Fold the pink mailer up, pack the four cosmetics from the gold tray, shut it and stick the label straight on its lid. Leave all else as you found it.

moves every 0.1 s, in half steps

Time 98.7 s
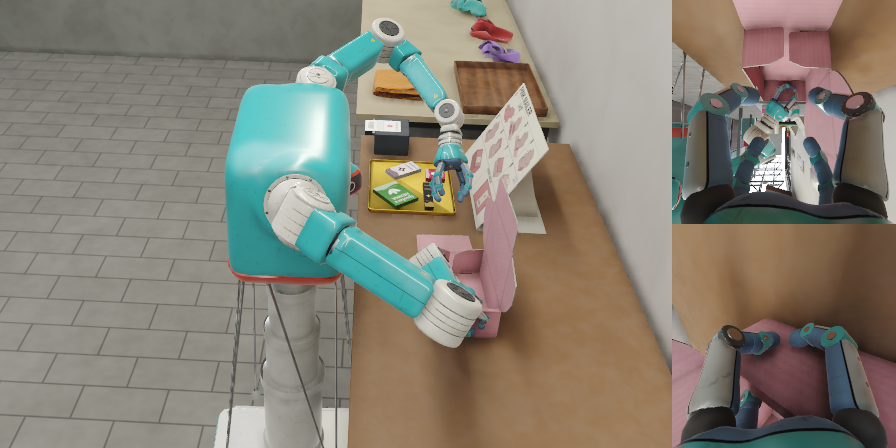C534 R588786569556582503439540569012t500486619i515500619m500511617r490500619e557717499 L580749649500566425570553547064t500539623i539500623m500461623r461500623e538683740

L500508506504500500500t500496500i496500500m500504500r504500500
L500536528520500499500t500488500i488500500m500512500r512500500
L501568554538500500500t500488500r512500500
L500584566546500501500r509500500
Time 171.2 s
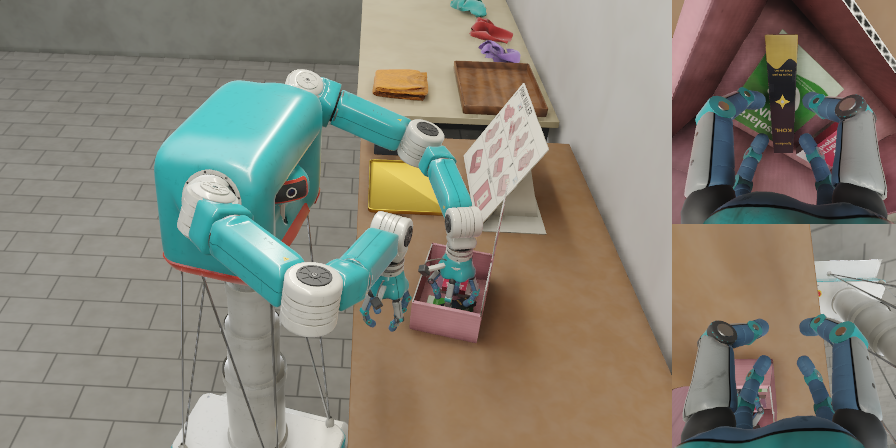C534 R533757541500600500453500589044t500471624i529500623m500529623r471500624e497693479 L577779589500600500407500537052t500533623i533500624m500468623r468500623e559716658

L475382521e520448531
L464394538e517454547
L466428540e512466543
L483470521e505484520
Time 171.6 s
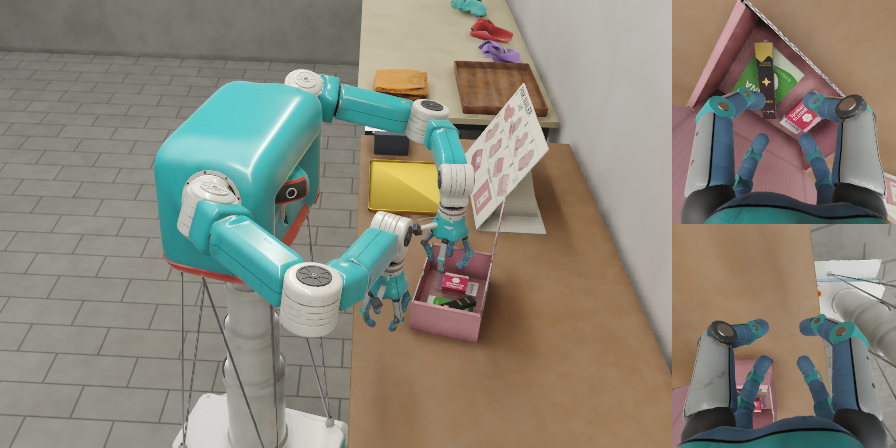C534 R533757541500600500453500589044t500471624i529500623m500529623r471500624e497693479 L571757595501600500407501537051t500533623i533500624m500468623r468500623e563706666

L496496504e500500502
hold
hold
B497500500
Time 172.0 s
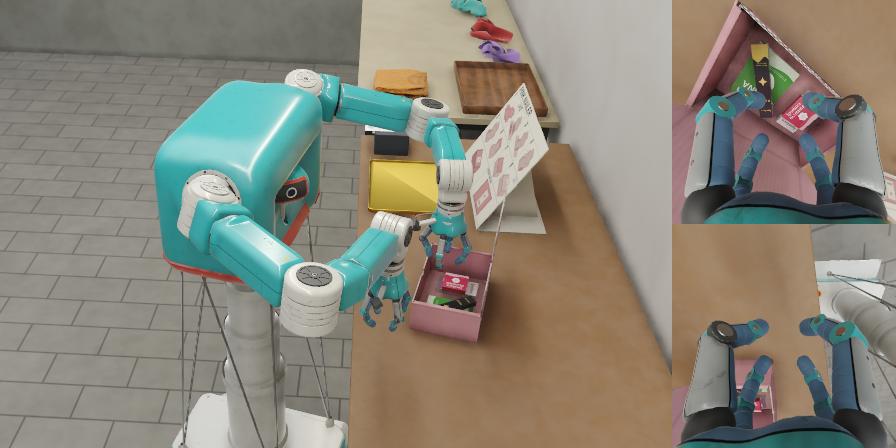C534 R533757541500600500453500589044t500471624i529500623m500529623r471500624e497693479 L571756595500600500407500536051t500533623i533500624m500468623r468500623e563706667

B487500500
B475500500
B463500500
R494498502 B452500501
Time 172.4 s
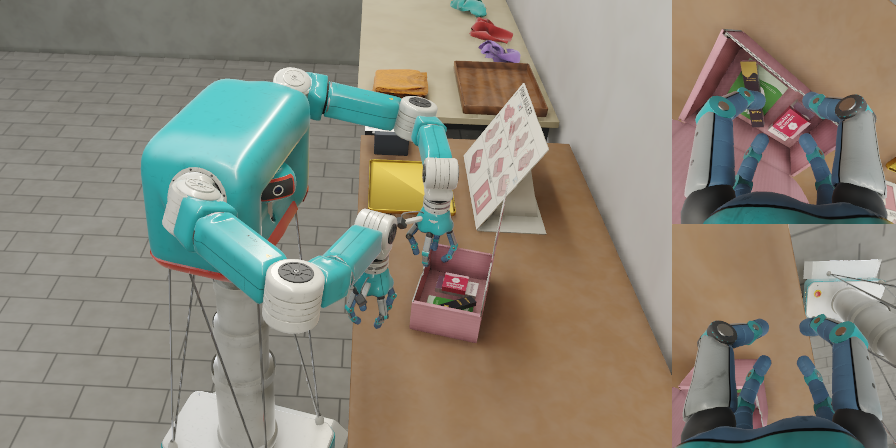C534 R523757544500600500453500589044t500471624i529500623m500529623r471500624e487693482 L561757598500600500407500537051t500533623i533500624m500468623r468500623e553706670

L496500502 B445500501
B440500501
B439500501
B441500501
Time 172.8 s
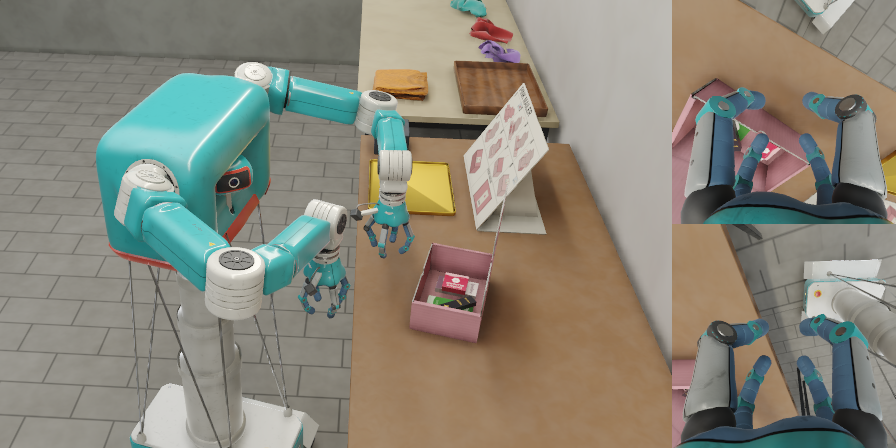C534 R499757551500600500454500589044t500471624i529500623m500529623r471500624e463693489 L536756605500600500407500537051t500533623i533500624m500468623r468500623e529706677

B446500501
B455500501
B466500501
B478500501
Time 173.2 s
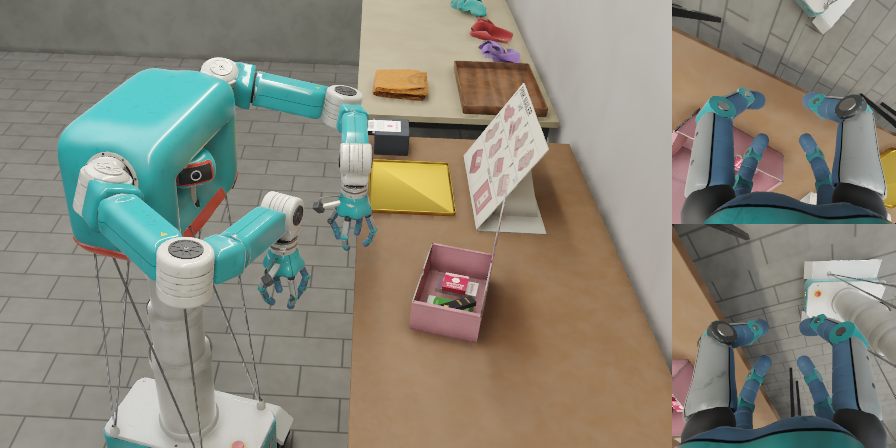C534 R479757556500600500454500589044t500471624i529500623m500529623r471500624e444693494 L517756611500600500407500536051t500533623i533500624m500468623r468500623e510706682

B492500502
B501500507
B505500516
B509500524
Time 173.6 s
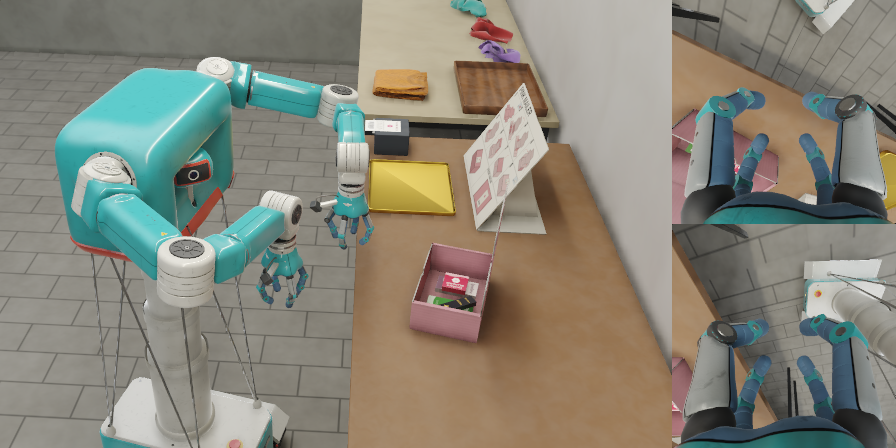C534 R481757558500600500451500587044t500471624i529500623m500529623r471500624e446693495 L517757613500600500406500534051t500533623i533500624m500468623r468500623e507706685

B512501532
L500502502 B515503540
R504504502 L504504502 B518504547
B521505551
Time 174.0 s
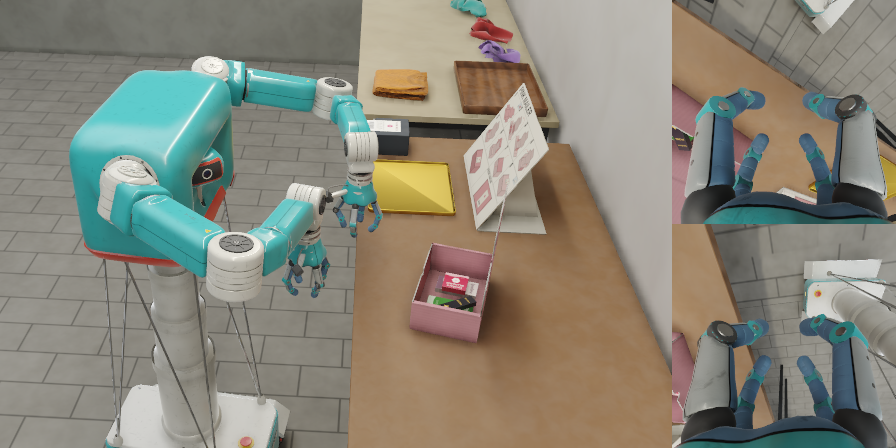C534 R495757567500600500440500580044t500471624i529500623m500529623r471500624e469693500 L523756627500600500402500521051t500533623i533500624m500468623r468500623e504706697

B523507551
B525510550
B526512552
B527514555
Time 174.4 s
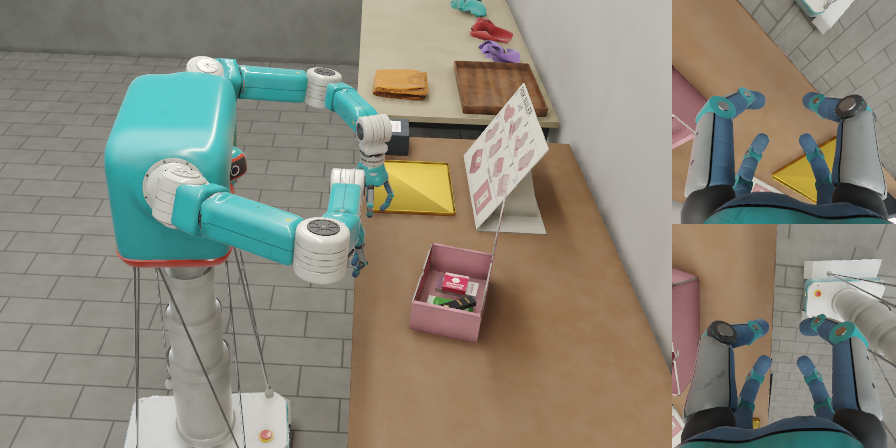C534 R516757585500600500424500565044t500471624i529500623m500529623r471500624e506693514 L530756650500600500400500499051t500533623i533500624m500468623r468500623e496706713

L498502502 B528516556
B528519557
B529521557
B529524555
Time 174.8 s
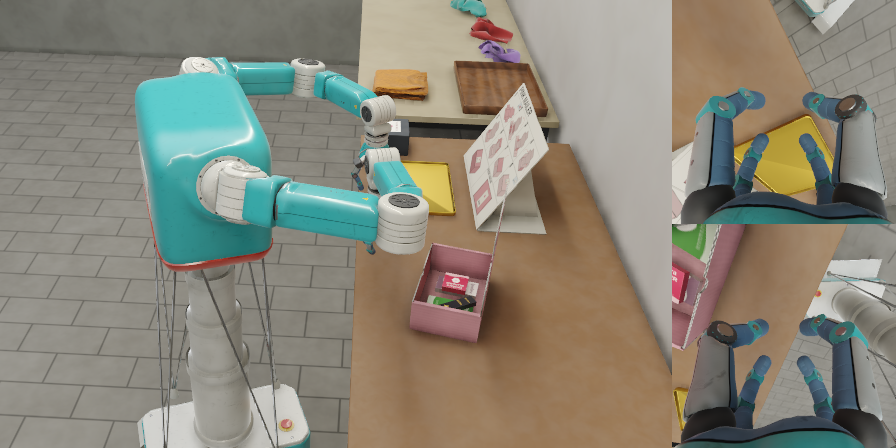C534 R534757609500600500411500545044t500471624i529500623m500529623r471500624e541693538 L533756675500600500403500475051t500533623i533500624m500468623r468500623e485706729

B529526553
B530528550
B529530545
R500502502 B527532540
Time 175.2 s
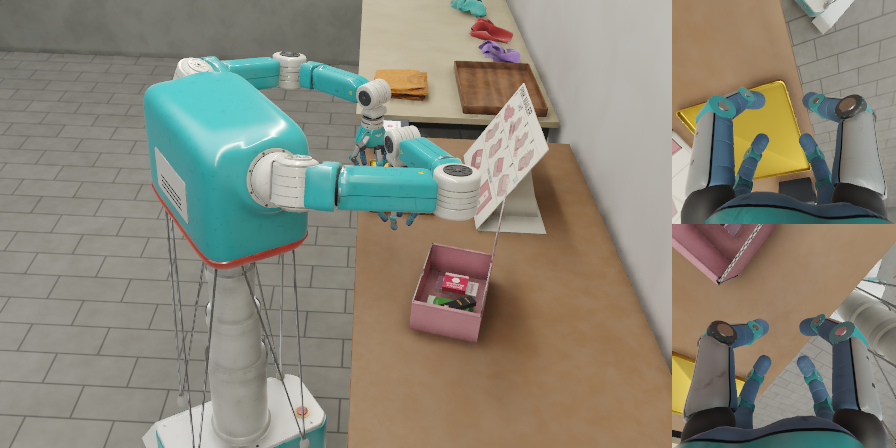C534 R546757634500600500403500524044t500471624i529500623m500529623r471500624e569693566 L531757699500600500411500455051t500533623i533500624m500468623r468500623e472706741

B525534533
B522535525
B518537518
B514538510
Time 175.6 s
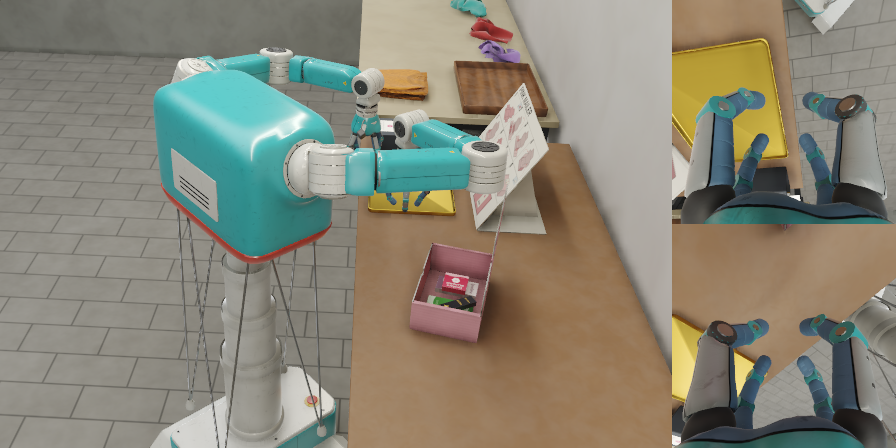C534 R552757654500600500400500510044t500471624i529500623m500529623r471500624e584693590 L527757715500600500418500442051t500533623i533500624m500468623r468500623e463706748

R496500496 B511540500
B507541491
B504541482
L498500496500502500500 B502541480
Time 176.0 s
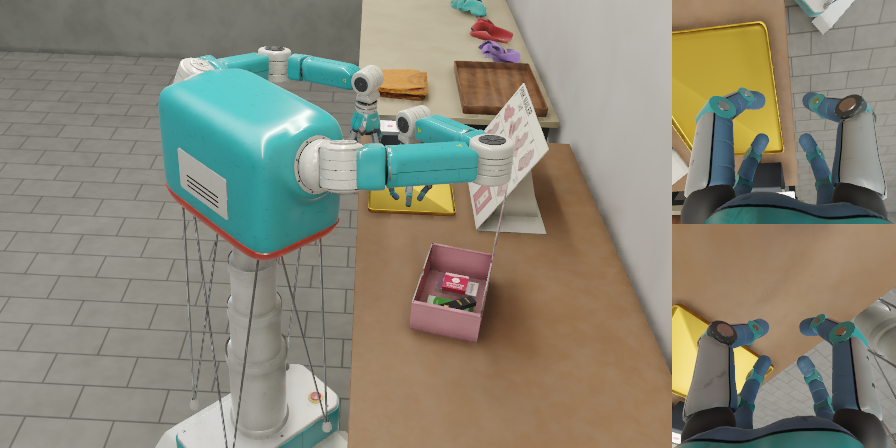C534 R554757658500600499400500507044t500471624i529500623m500529623r471500624e588693594 L528757718500600500420500440051t500533623i533500624m500468623r468500623e463706750

B502541477
R500502498 L500502498 B503540475
B504539465
B505538450
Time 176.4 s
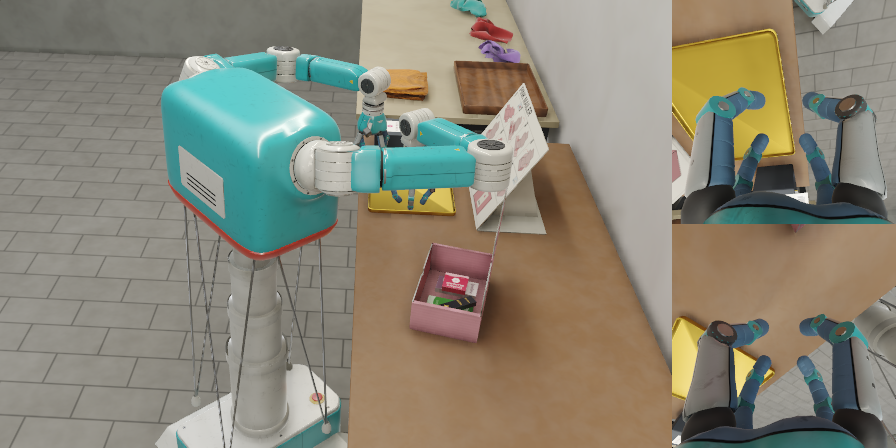C534 R556757653500600500401500513044t500471624i529500623m500529623r471500624e586693587 L533757715500600500416500446051t500533623i533500624m500468623r468500623e470706750

L500500496 B506537443
R500502498 B507535437
L502502500 B508533426
B509532417
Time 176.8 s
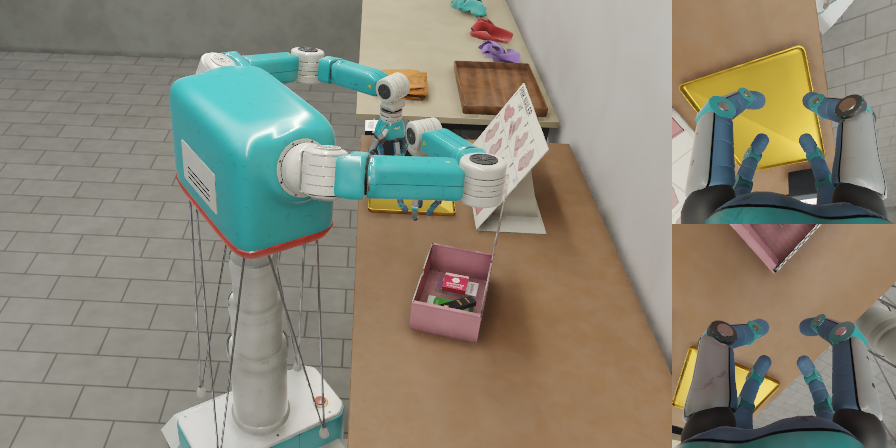C534 R559757640500600500404500528044t500471624i529500623m500529623r471500624e579693571 L546757705500600500409500459051t500533623i533500624m500468623r468500623e489706749

B510529414
B511526410
R500502500 B512523404
L500502498 B513521401
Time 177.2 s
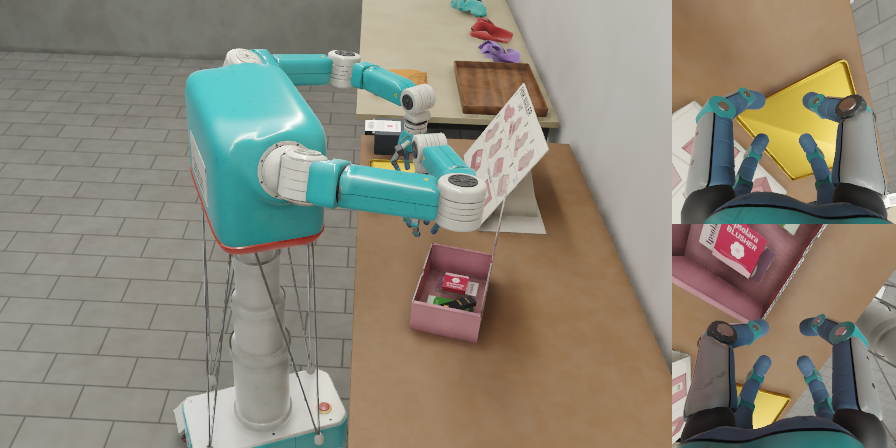C534 R560757621500600500412500548044t500471624i529500623m500529623r471500624e564693550 L561757688500600500402500480051t500533623i533500624m500468623r468500623e515706743

B513518403
L500502500 B514514404
B514512407
B515509409
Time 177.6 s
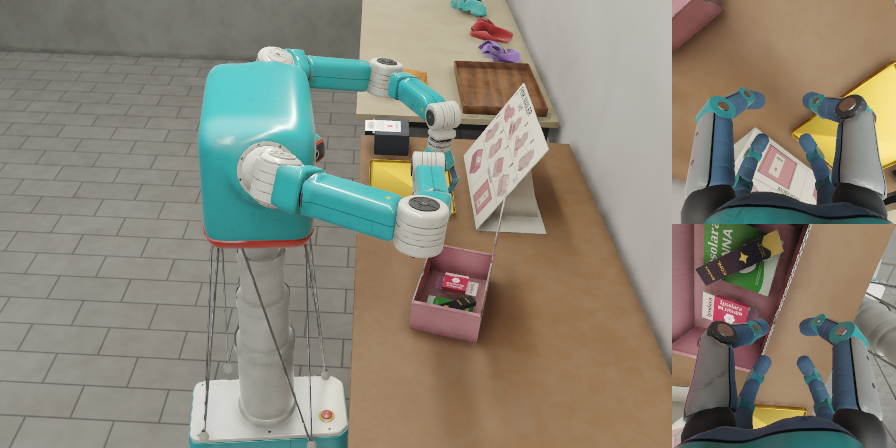C534 R556757600500600500427500568044t500471624i529500623m500529623r471500624e543693530 L574757664500600500400500504051t500533623i533500624m500468623r468500623e543706728

B515506413
R500502500 L500502500 B514503418
B513501424
B512498433
